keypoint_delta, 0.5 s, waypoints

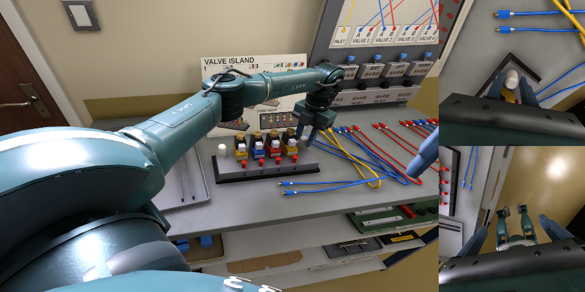R 264 149 101, 0 100 0, 70 0 -72, 110. L 282 380 488, 0 100 0, 57 0 -82, 33. Base. Head 46 40. Camera 1355, 0 64 77, 100 0 0

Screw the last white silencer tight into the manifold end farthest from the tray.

L500500500515500516485500484 B500500500 E499500
